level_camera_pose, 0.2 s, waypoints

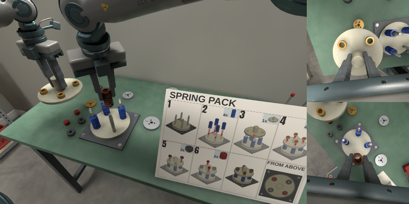R -152 299 376, -11 97 22, 88 0 48, 29. L -373 332 479, 0 100 0, 96 0 -29, 34. Base. Head 17 41. Camera 522, 0 66 75, 100 0 0
R462575344489597522588500548029 L407583370500600500596500471034 B500500500 E500500

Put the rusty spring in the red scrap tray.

R475571348490597523592500539000 L407582370500600500596500471024
